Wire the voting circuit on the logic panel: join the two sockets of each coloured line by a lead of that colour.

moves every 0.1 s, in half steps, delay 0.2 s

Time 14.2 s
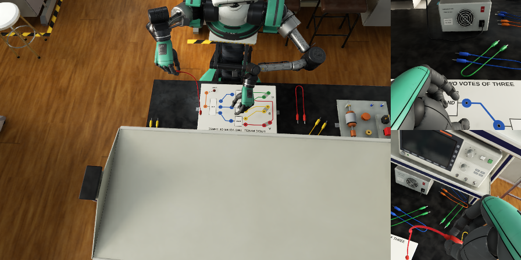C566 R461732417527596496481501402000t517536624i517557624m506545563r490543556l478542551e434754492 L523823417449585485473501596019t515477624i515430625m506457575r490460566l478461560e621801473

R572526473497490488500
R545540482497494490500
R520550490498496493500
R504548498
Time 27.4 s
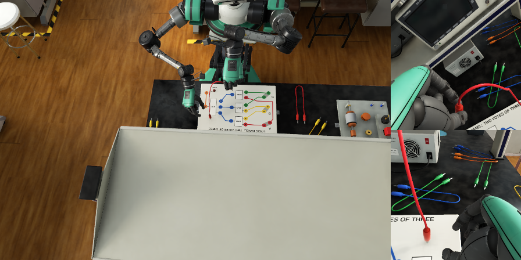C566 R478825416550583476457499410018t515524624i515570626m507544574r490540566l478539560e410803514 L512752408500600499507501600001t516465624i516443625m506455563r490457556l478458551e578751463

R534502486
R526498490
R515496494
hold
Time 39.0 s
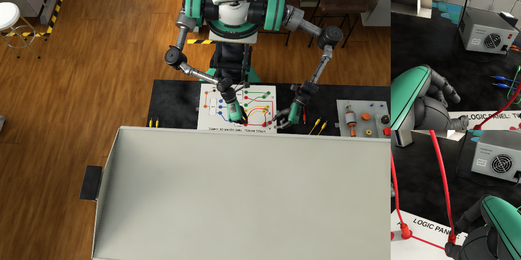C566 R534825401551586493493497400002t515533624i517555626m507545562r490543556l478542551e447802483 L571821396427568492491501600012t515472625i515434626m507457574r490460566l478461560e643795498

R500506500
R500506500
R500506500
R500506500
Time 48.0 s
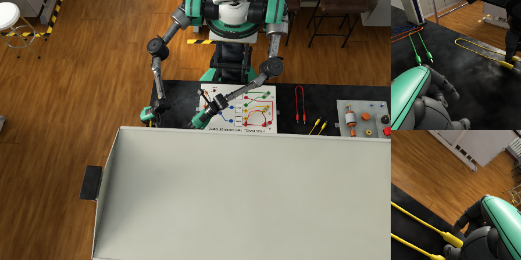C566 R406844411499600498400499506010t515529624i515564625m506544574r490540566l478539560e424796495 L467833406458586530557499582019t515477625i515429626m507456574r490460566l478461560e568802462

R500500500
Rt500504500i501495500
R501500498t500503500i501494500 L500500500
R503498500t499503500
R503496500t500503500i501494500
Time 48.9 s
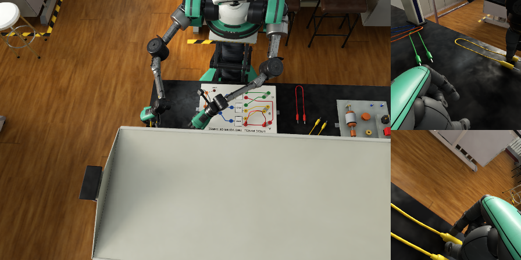C566 R407844411500600499400500506002t515534625i516558626m506544574r490540566l478539560e424796495 L467833406458586530557499582019t515477625i515429626m507456574r490460566l478461560e568802462

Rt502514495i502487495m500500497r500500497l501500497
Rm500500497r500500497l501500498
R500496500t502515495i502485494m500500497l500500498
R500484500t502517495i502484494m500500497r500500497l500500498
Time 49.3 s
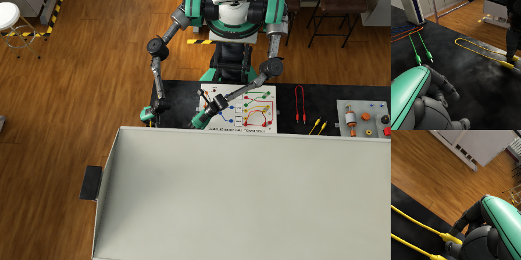C566 R406844411500600498400500506000t515535624i517557625m506544571r490540563l479539557e424796495 L467833406458586530557499582019t515477625i515429626m507456574r490460566l478461560e568802462

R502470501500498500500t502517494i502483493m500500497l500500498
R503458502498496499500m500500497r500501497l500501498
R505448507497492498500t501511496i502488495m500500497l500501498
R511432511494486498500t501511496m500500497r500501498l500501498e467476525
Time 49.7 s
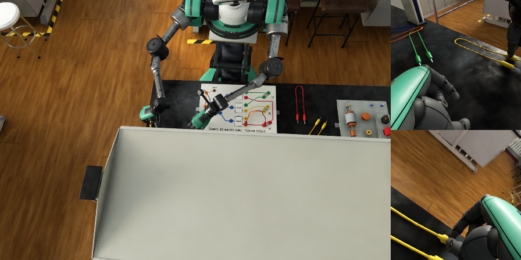C566 R406841411500600499400500506000t516541623i517551624m507544567r490540559l479540554e423795495 L467833406458586530557499582019t515477625i515429626m507456574r490460566l478461560e568802462

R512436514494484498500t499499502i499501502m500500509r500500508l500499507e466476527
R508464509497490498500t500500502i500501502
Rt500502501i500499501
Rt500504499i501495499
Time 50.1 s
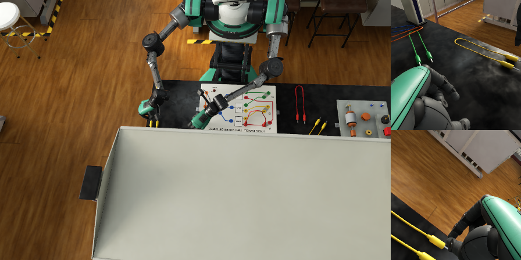C566 R408829413501600495400501497000t515540623i517551625m507543566r490540559l478540553e418790499 L467833406458586530557499582019t515477625i515429626m507456574r490460566l478461560e568803462

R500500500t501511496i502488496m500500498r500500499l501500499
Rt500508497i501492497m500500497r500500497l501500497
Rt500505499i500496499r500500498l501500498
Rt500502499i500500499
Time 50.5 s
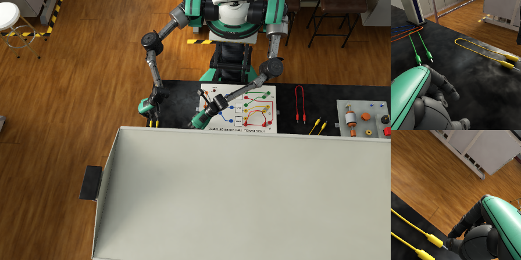C566 R409827413502600495400502496000t515540625i517550625m507544574r490540566l479539559e417790500 L467833406458586530557499582019t515477625i515429626m507456574r490460566l478461560e568803462

Rt500496499i499508501m500500501r500500501l500500501
Rt500490499i498518501m500500503r500500502l500500502
Rt500489500i498517501
Ri499511499r500500502
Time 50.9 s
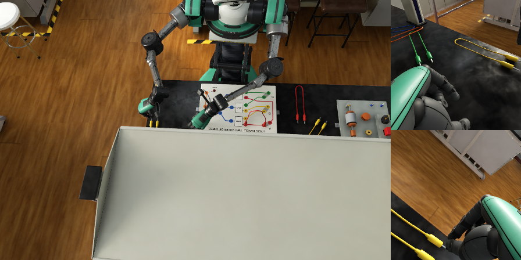C566 R409827413502600495400502496000t514538625i517550625m507544571r490540564l479539557e417790500 L467833406458586530557499582019t515477625i515429626m507456574r490460566l478461560e568803462

Rt501497500l500500501
hold
hold
R498494506
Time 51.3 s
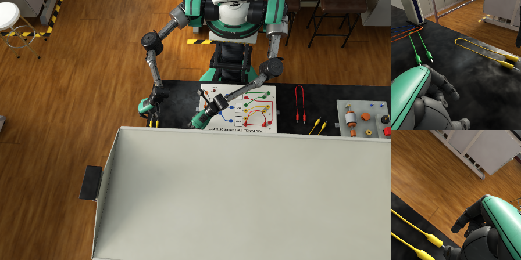C566 R409827413502600495400502496012t515528624i515566626m507544574r490540566l479539560e417790500 L467833406458586530557499582019t515477625i515429626m507456574r490460566l478461560e568803462

R494488513
R487482523 L500500500
R482478529
R487496526502504501500 L503500500
R497526513506512502500t500501500i500499500 L503500500500500503500
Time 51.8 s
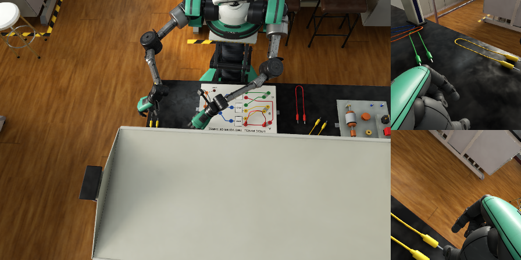C566 R408825416502600495400502496012t515528624i515566626m507544574r490540566l479539560e415790502 L467833406458586530557499582019t515477625i515429626m507456574r490460566l478461560e568803462

R506548502508514503500t500503499i500497499r500500499
R505552497506512502500t499500500i500499500r499500500 L502502497
R504544498503508502500t500500501i500501500 L501500498500498500500
R502534501t500499501 L500500500
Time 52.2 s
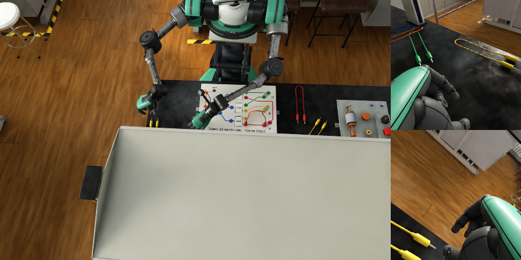C566 R406829419501600498400501502011t515529624i515565625m507544574r490540566l479539560e415791502 L467833406457585530557500582019t515477625i515429626m507456574r490460566l478461560e569803462

R502518501
Rr501500500
R500500500
hold
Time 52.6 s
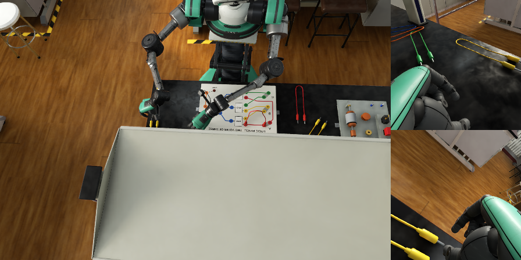C566 R407837419499600499400499506011t515528625i515565625m507544574r490540566l479539560e417794501 L467833405457585530556500583019t515477625i515429626m507456574r490460566l478461560e569803462

hold
R501500496
R501504488
R502508478498498499500
R501510470
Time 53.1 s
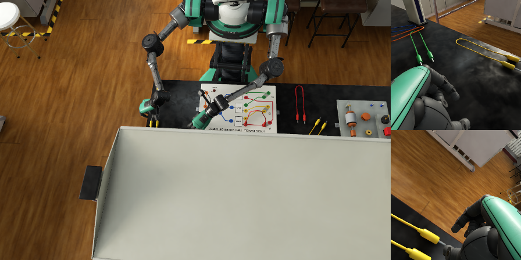C566 R407837418500600499400500506011t515528625i515566625m507544574r491540566l479539560e417794501 L467833405457585530556500583019t515477625i515429626m507456574r490460566l478461560e569803462

R502512468500496500500
R501516476
R501520486
R499522494
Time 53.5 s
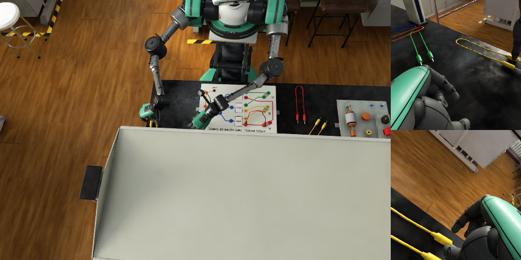C566 R407840412500600499400500504011t515528625i515566625m507544574r491540566l479539560e421794497 L467834405457585530556500583019t515477625i515429626m507456574r490460566l478461560e569803462

R500522500
R502520501
R500512500
R500508500
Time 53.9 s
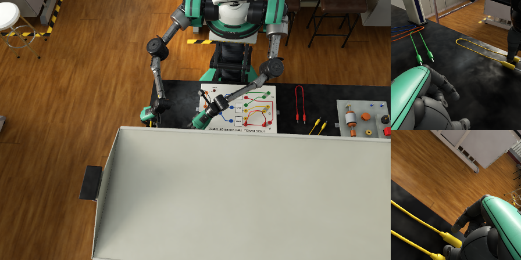C566 R407844411500600499400500504011t515528625i515566625m507544574r491540566l479539560e423796495 L467833405457585530556500583019t515477625i515429626m507456574r490460566l478461560e569803462

Ri499499500e497496500
hold
Ri500499500
Rt501502500i500499500
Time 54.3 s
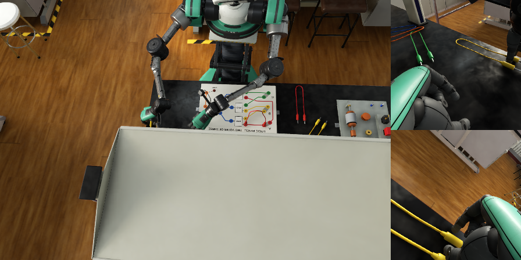C566 R407844411500600498400500504011t514529625i515566625m507544574r491540566l479539560e423796495 L467833406457585530556500583019t515477625i515429626m507456574r490460566l478461560e569803462

R500506500t501506500i501495500
R500502500
Rt501506500i501494500
Rt500505500i501494500
R502500501t500505500i501494500
